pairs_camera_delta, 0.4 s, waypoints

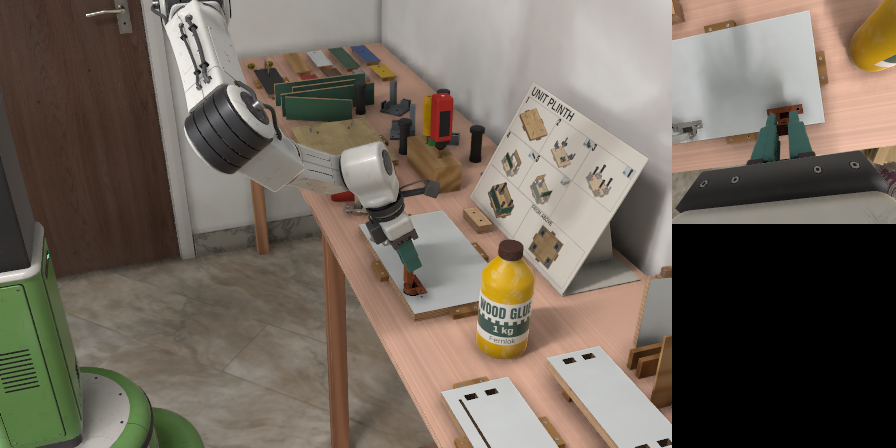R 139 68 1436, 37 74 56, 29 48 -83, 17. Camera 864, -3 -86 -51

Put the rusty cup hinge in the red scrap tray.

position x=-2 y=-47 z=-18 rotation rx=+0.0 ry=-0.4 rz=-0.3 grip=-17
